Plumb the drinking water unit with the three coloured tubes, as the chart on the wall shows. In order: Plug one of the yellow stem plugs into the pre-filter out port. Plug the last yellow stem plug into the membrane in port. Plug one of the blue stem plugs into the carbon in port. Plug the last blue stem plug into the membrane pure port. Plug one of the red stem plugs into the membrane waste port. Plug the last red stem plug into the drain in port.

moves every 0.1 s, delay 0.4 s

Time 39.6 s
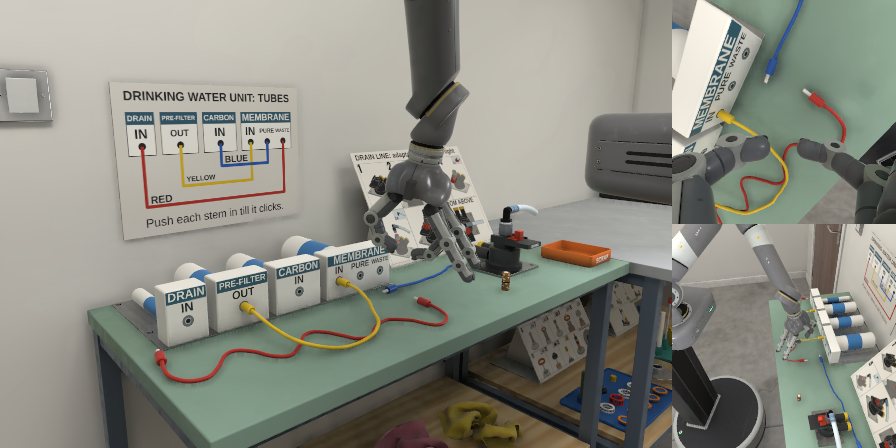C512 R532562478483597515586522455026t500474658i530625657m500523660r470623659e532423400

R499506531487529498500
R499507531487529497500
R499510527489525496500
R500512522492521496500
R500512514495514498500
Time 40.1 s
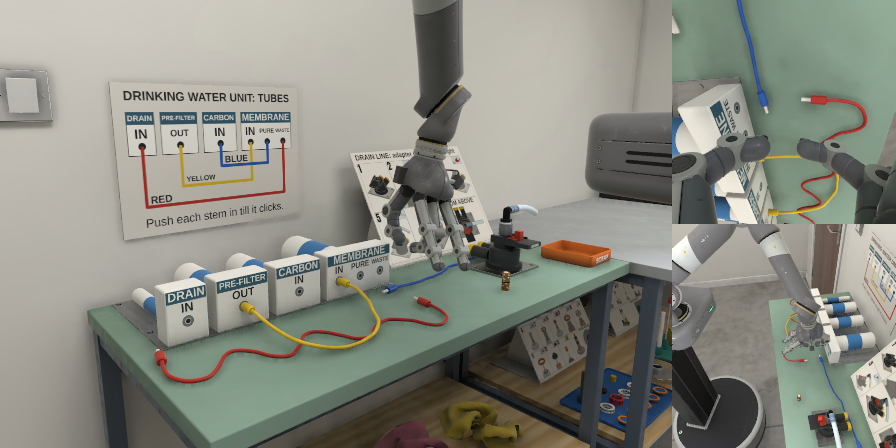C512 R535563491479598500545510411026t500474658i530625657m500523660r470623659e537427420

R499510507497507500500
R500506503499503500500
hold
R500500500
hold
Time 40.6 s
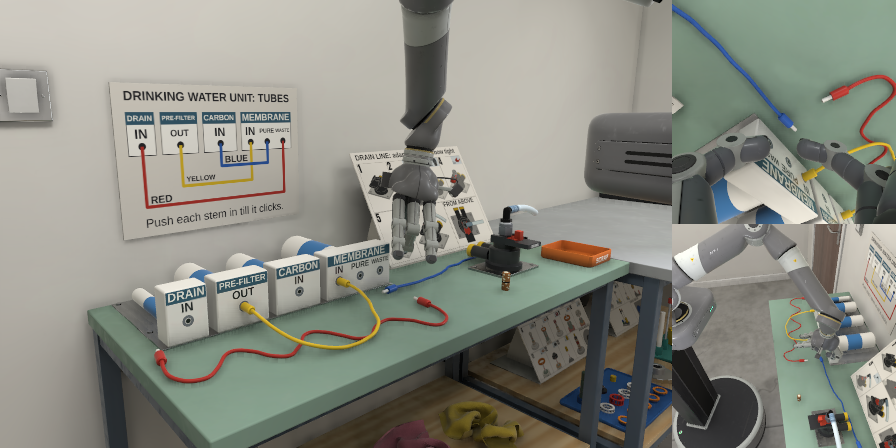C512 R534568504483598490503490401026t500474658i530625657m500523660r470623659e540439434

R500501500
R500506500
R499513500
R499522500
R499529500501499501500
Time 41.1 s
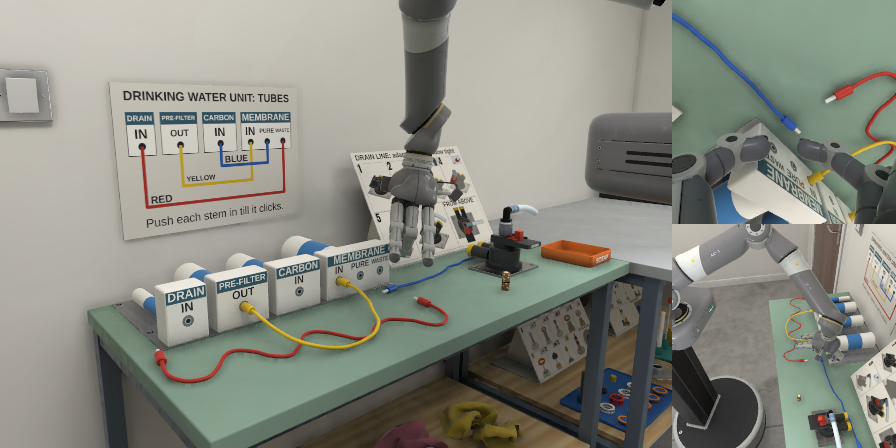C512 R534570505483598489500489401026t500474658i530625657m500523660r470623659e540441435

R500529500
R500523500
R500515500
R500510499
R503504497500497499500
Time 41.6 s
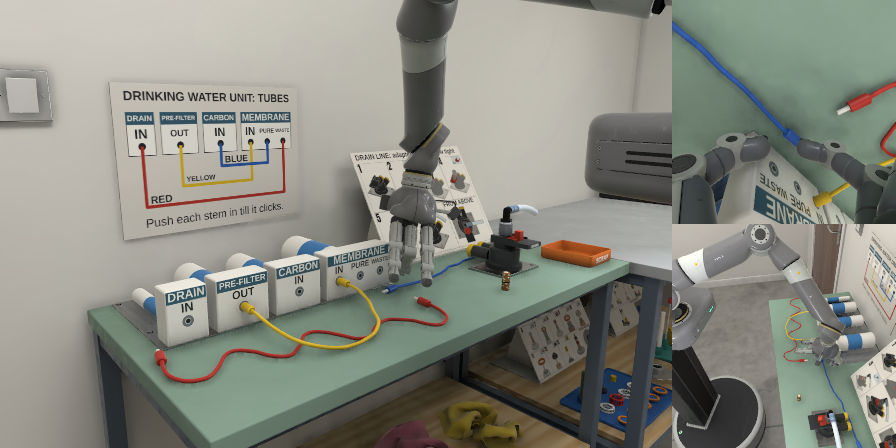C512 R534581505483598490501490401026t500474658i530625657m500523660r470623659e539447438

R506501494500494499500e495502494
R510500491501491498500e494501493
R512500488501488497500
R513500487501487497500
R513500486501486498500
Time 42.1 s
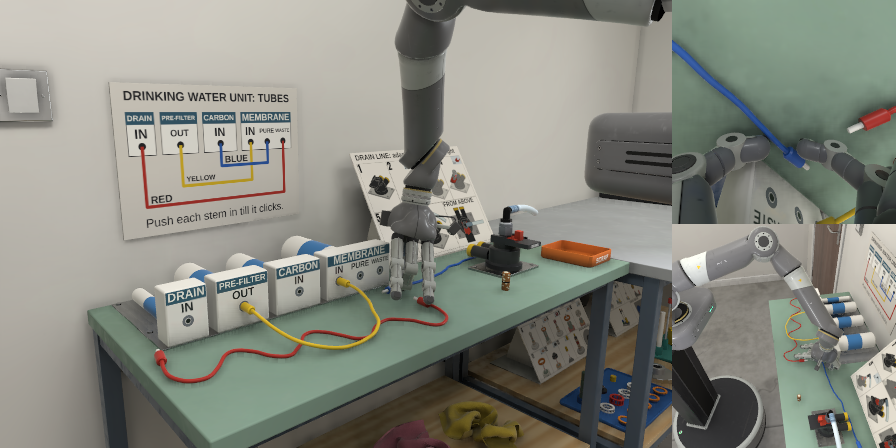C512 R535587504484598489505490401026t500474658i530625657m500523660r470623659e539453439

R511500486501484498500
R509500488501482498500
R504500491502480498500
R499500493503479498500
R497500495503478499500
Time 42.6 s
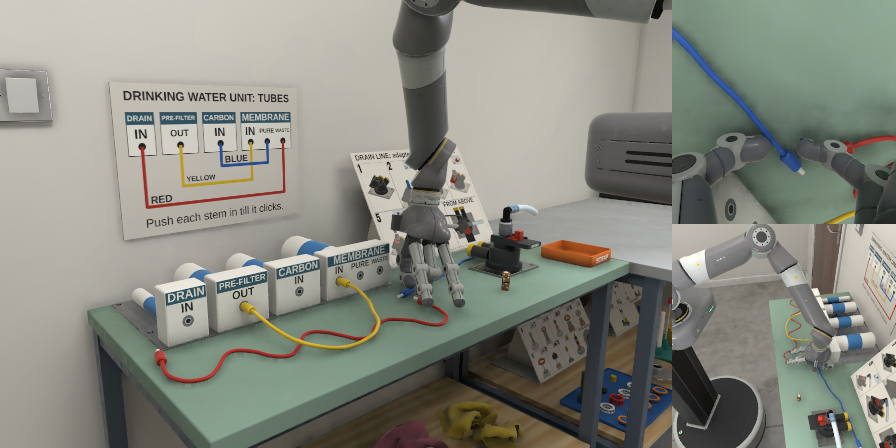C512 R541588497490599488528491404026t500474658i530625657m500523660r470623659e536452435

R496501496502478499500
R495501497502479498500
R495500497502480498500
R496500497501485499500
R498500498500491500500
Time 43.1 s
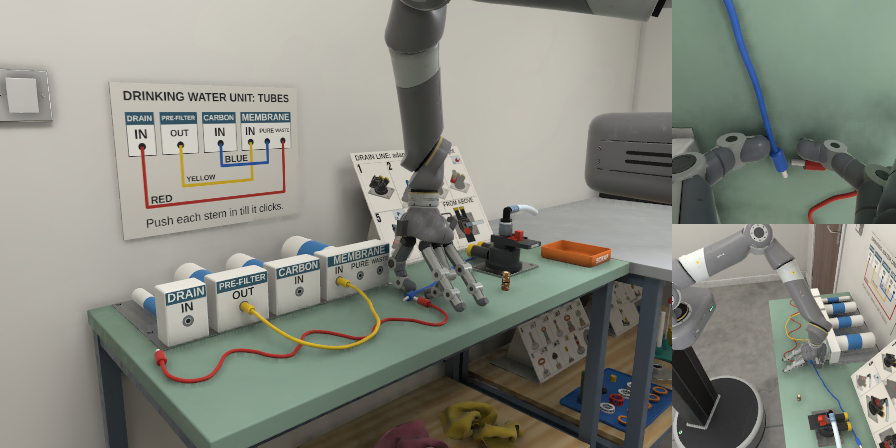C512 R542588493497600490564494423026t500474658i530625657m500523660r470623659e532451429

R499500499500495500500
hold
hold
hold
R499501500
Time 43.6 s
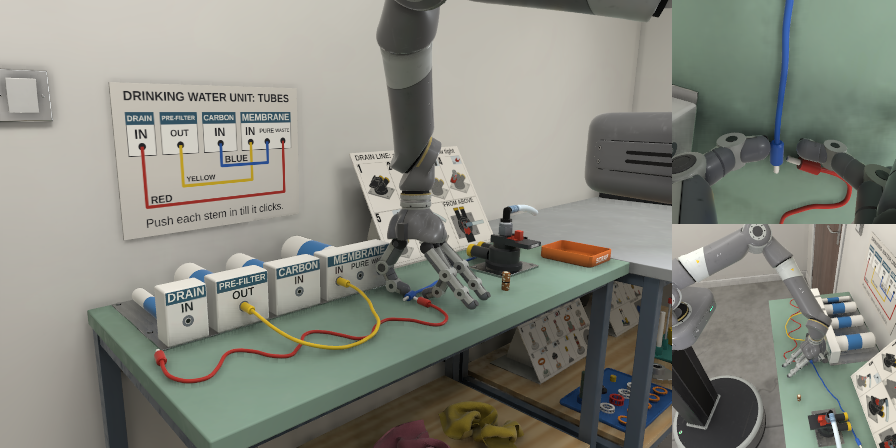C512 R540588492502600492583494444026t500474658i530625657m500523660r470623659e530452426

R498501499
R498501498
R498501498
hold
hold
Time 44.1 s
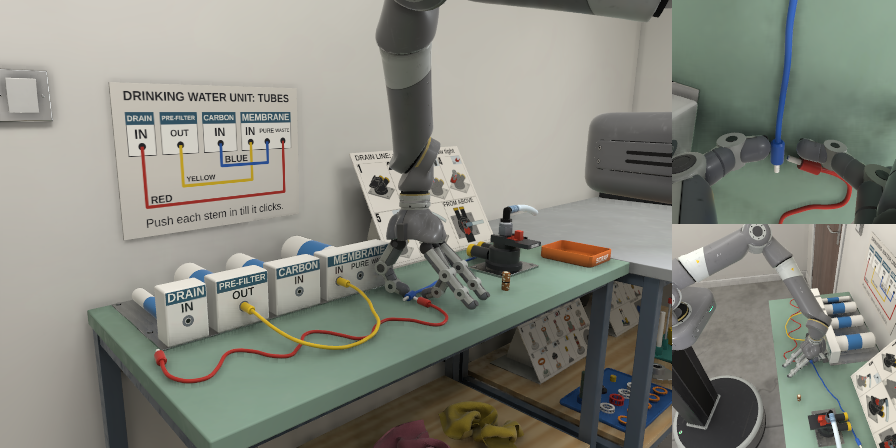C512 R540588492502600492583494445026t500474658i530625657m500523660r470623659e530452425

hold
R500501500500499500500t500505500m500495500r500502498
hold
hold
Rt500503500m500495500
Rt500503501m500496501
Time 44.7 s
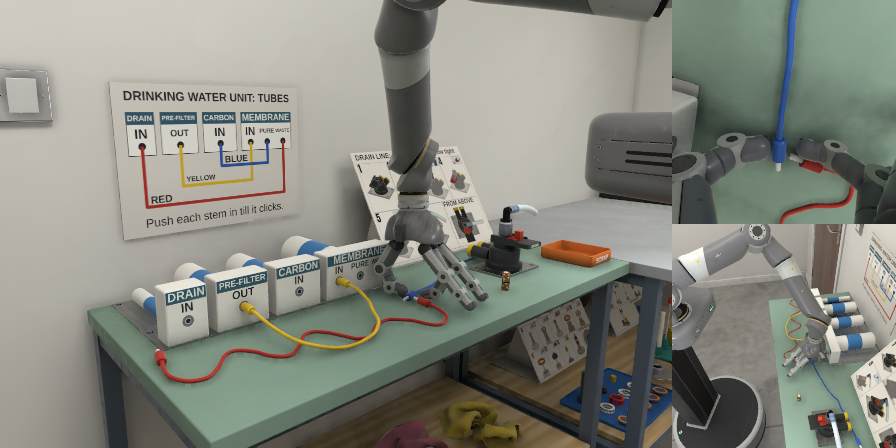C512 R539588491502600492583494445026t500474657i530625657m500523660r470623659e529452425

Rm500495501
Rt500503500m500495500
Rt500504500m500494499
Rt500502498i500499501m500494496r500502498
Rt500509495i500494505m500484490r500499501
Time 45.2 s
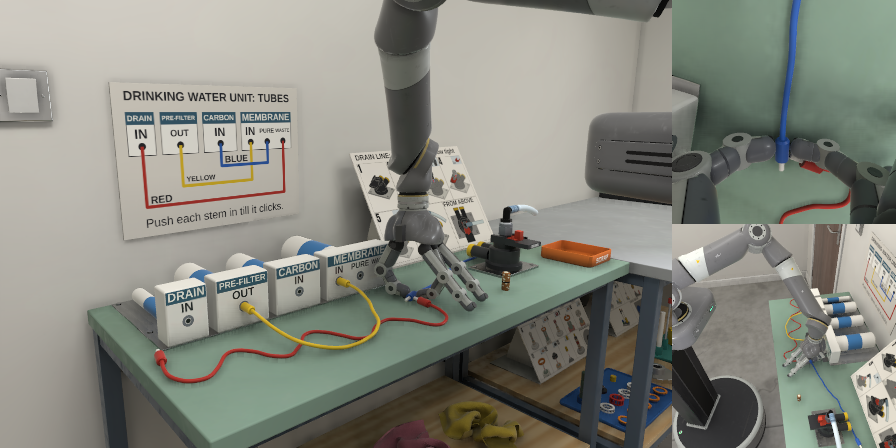C512 R539588491502600493584494446013t500480657i530625657m500516660r470622660e529452425

Rt500515490i500493506m500474481r500495504
R500501500t500517490i500493506m500473481r500492506
Rt500518490i500492506m500473482r500491507
Ri500492506r500492506
Ri500508493r500509493
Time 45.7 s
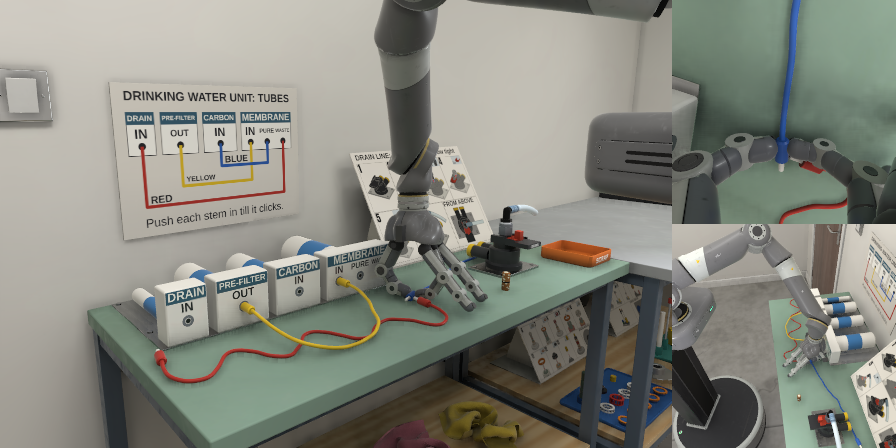C512 R539589491502600493584494446008t500482657i530622659m500512659r470621661e529452425

Ri500515487r500509492
Ri500515487r500509493
Rr500508493
Ri500501499
Ri500498502
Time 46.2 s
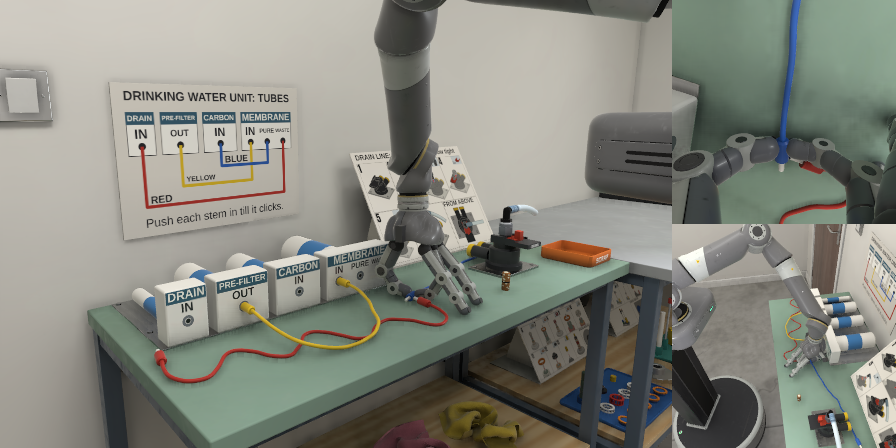C512 R539589491502600492584494446006t500483657i530618663m500512659r470615665e529452425

Ri500497503
hold
hold
hold
R502495498
R504489494500501500500
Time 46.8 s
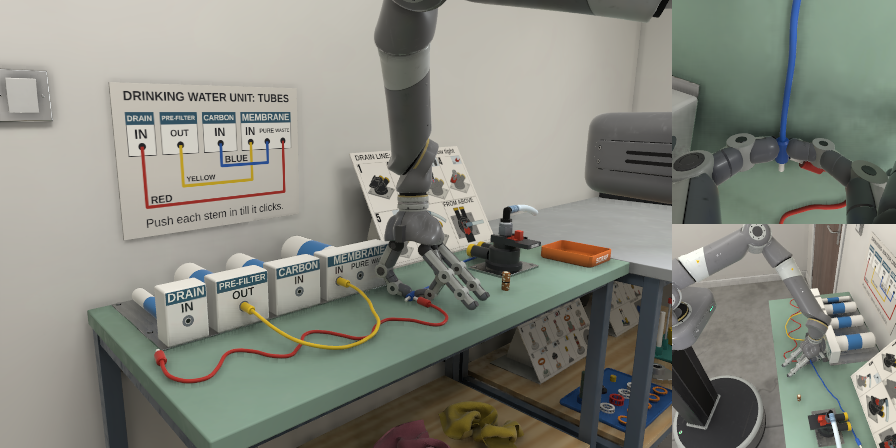C512 R539589491502600492584494446006t500483657i530627655m500512659r470626656e529452425

R505480487500504500500e498484487
R503473482499509501500
R496473480498516502500
R490478480497521502500
R484484483497524502500
R480490486496525502500
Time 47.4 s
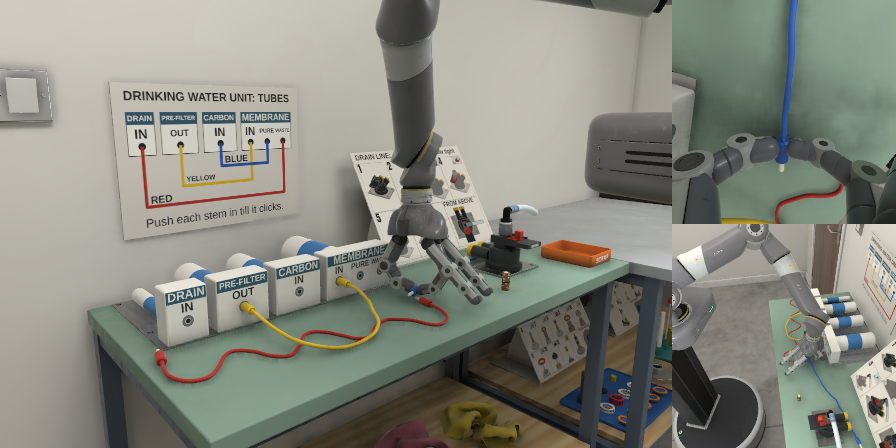C512 R541584488502600492582494443006t500483657i530626655m500512659r470626656e529448422

R478494488495525502500
R478496489495525502500
R477497489495526502500
R477498489494525502500
R477499490494525502500
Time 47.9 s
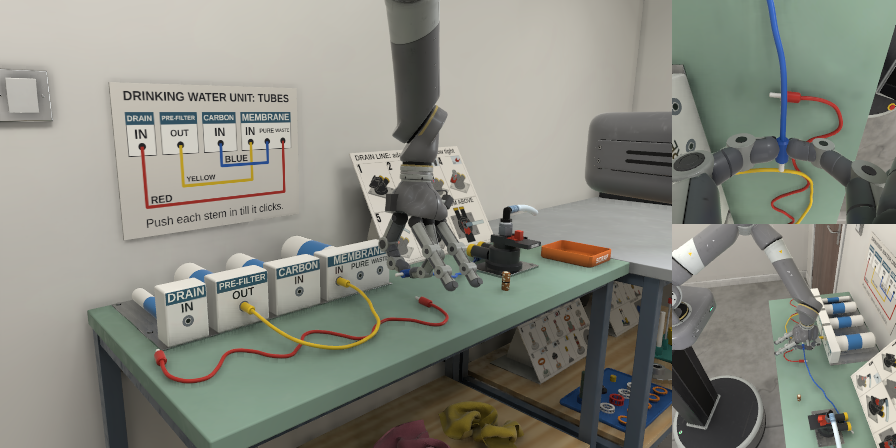C512 R534573478494599489553494416006t500483657i530626655m500512659r470626656e531436415

R477500490494525502500e500499498
R478500489493525501500
R477501488492525500500
R477503489492524500500
R478504490492524500500
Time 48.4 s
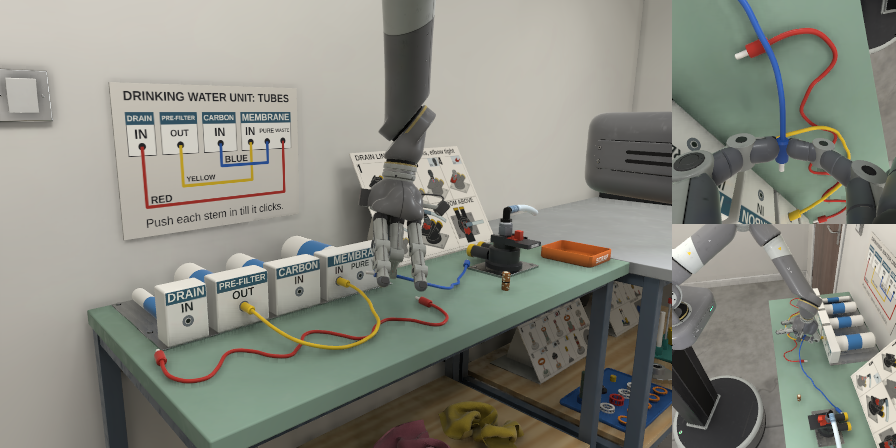C512 R521572472484597485507486401006t500483657i530626655m500512659r470626656e532433414

R477505490492524500500
R476506492492524500500
R476508494491523501500
R476509497491520501500
R479510502493515502500
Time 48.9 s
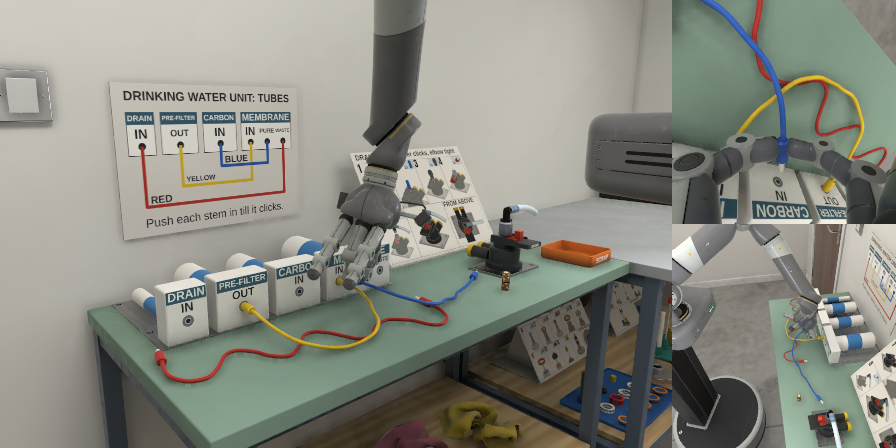C512 R508573466475595481461472412006t500483657i530626655m500512659r470626656e531433414

R483511505494510502500
R489509506496505502500
R495506506
R498503502
R499500500500500501500
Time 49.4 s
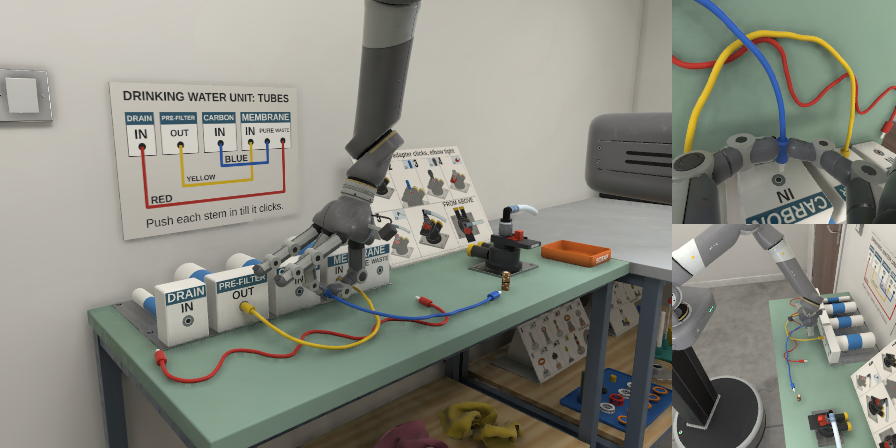C512 R494577463466592478431460440006t500483657i530626655m500512659r470626656e531437418

hold
hold
hold
R500500501
R499500503
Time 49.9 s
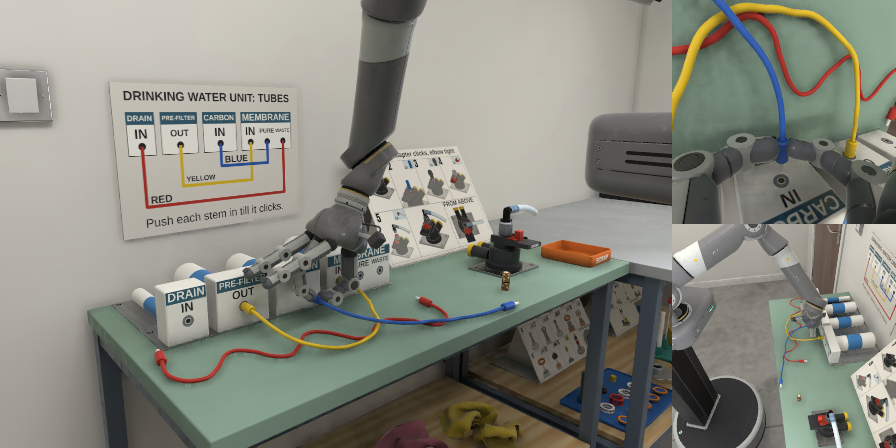C512 R491580465463590476429456445006t500483657i530626655m500512659r470626656e531441421

R498500504500501500500
R497500504
R496500504e498504499
R496499504e498504499
R497499504
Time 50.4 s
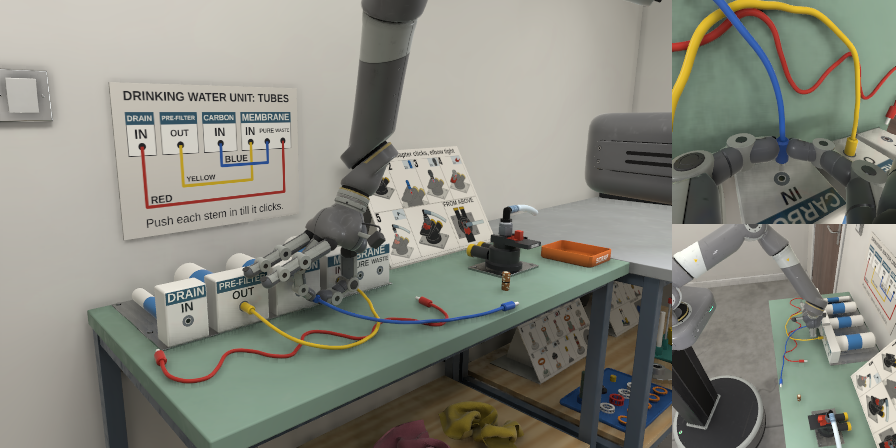C512 R490580466463590476429456445006t500483657i530626655m500512659r470626656e531442422

R497500505
R497500505
R496500505r500500499
R496500505r500503496
R496500506r500505495
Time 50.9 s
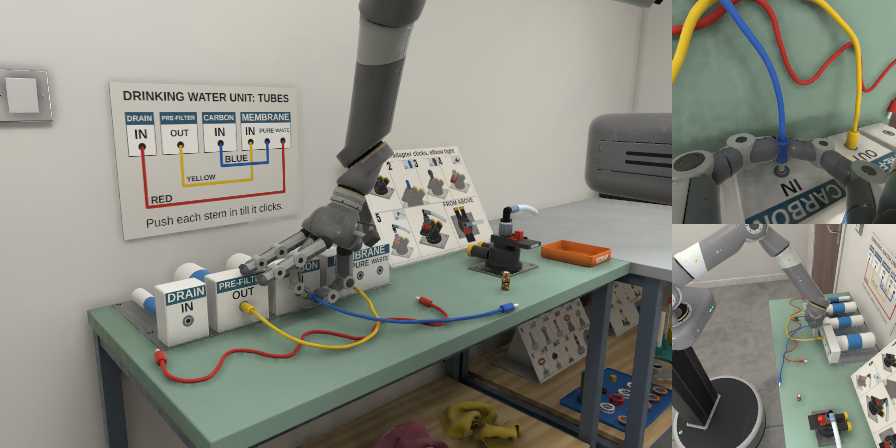C512 R489580468463590476429456445006t500483657i530626655m500512659r470627655e531443422

R495500506r500506494
R495500506
R495500507r500501498
R494500508
R493500509
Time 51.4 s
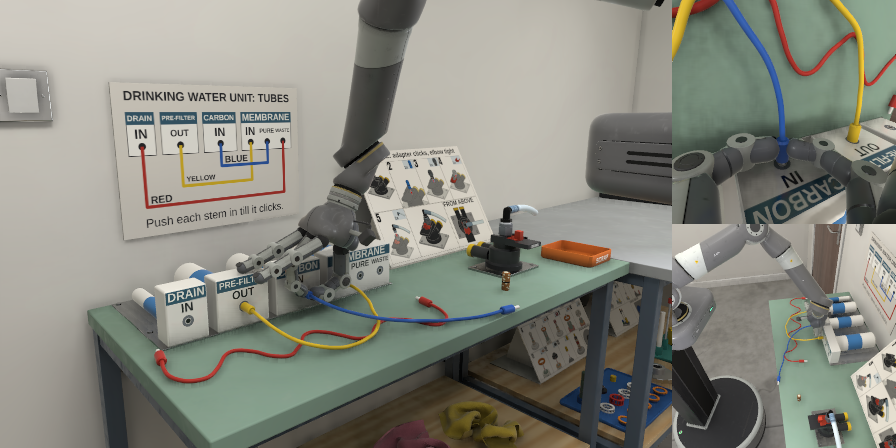C512 R487580470463590476429456445006t500483657i530626655m500512659r470628654e531445423

R493500509
R493500510
R500501501r500499502
R500500500r500494506
Rr500495505
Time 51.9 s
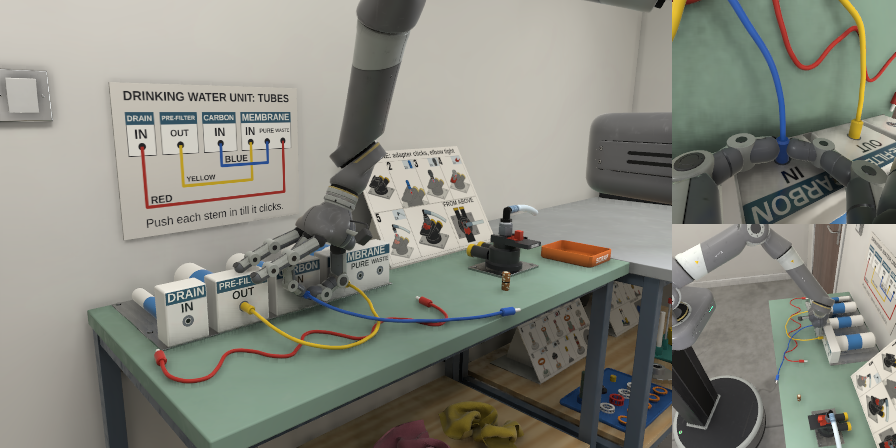C512 R486580472463590476429456445006t500483657i530626655m500512659r470627654e531446424

Rr500498502
Rr500506494
hold
R500500501
R502500499r500498502
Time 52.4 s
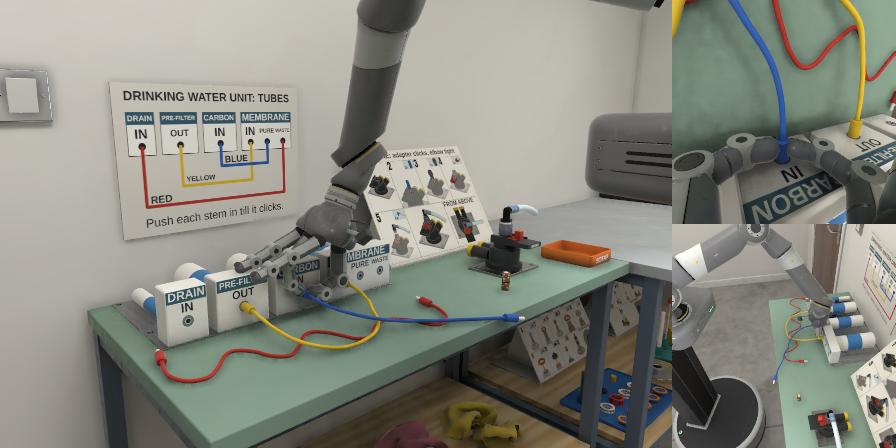C512 R486580472462590477429456445006t500483657i530626655m500512659r470625656e531445424

R504500497
hold
hold
Rt500512493m500480488r500501499
Rt500504498m500493497r500501500
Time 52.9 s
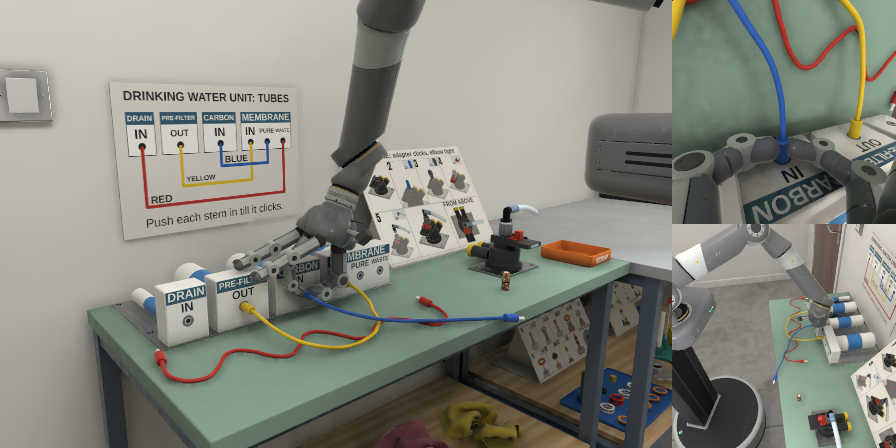C512 R486580472463590477429456445006t500483657i530626655m500512660r470629653e531445424

R503501498t500499500m500501500
R503500498500500500500t500498500m500502500
R507494497500501500500t500496499m500502499
R514488498500503499500t500495500m500504499r500499502
R524480499501509497500t500492500i500499501m500510499r500499501
R534476498502515494500t500494501m500509500r500499502
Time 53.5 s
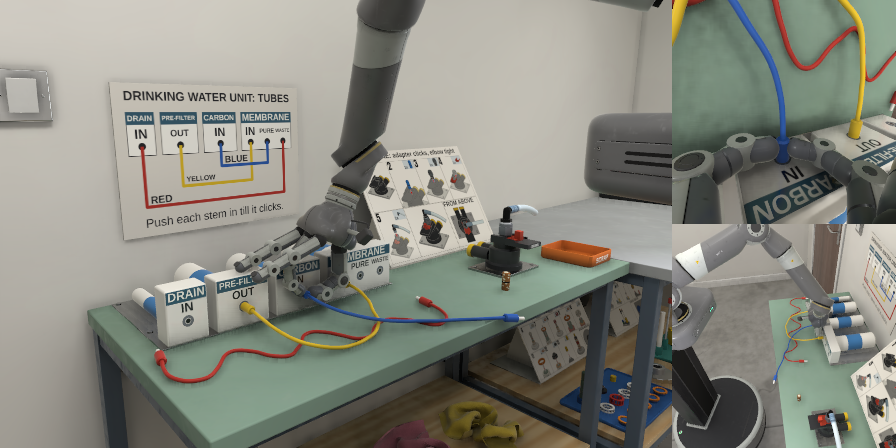C512 R486580472463590477429456445008t500483657i530626655m500514661r470627655e531445424

R539478496503520493500
R541482496503523492500i500499501r500499501
R541486497503525493500e504475473
R540489497504526494500
R540491496504526495500r500502498
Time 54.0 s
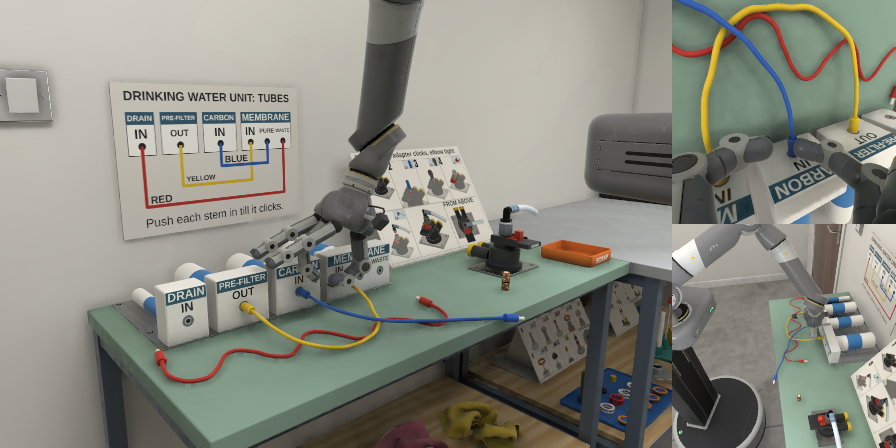C512 R497572471464592483420461455023t500476657i530626656m500522660r470626655e533434419

R540493496503526496500
R541495497502527498500
R541498497501527499500e506489493
R542501496500527500500e504494498
R542503496499527501500e505495504
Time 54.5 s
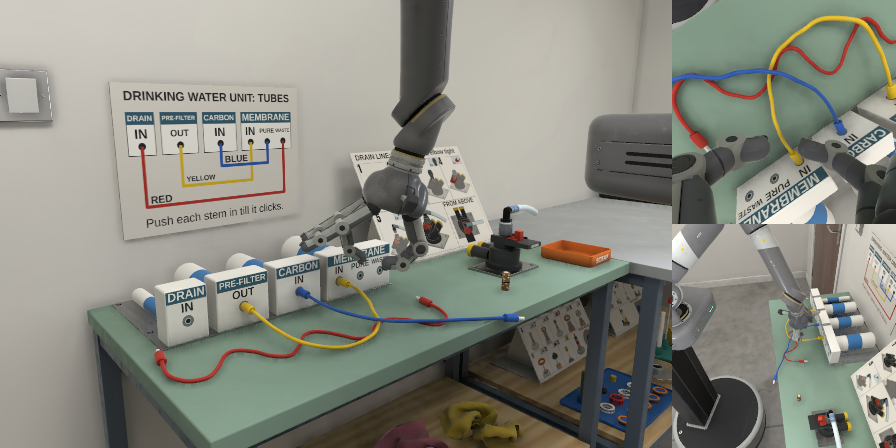C512 R519565469472596505404472496028t500474658i530625657m500524660r470623659e537419406

R543505497497527502500e506498512
R543508497496526503500e506501518
R542511497495526503500e506504524
R541513496493526503500e508506530
R541515496493525504500e510509535
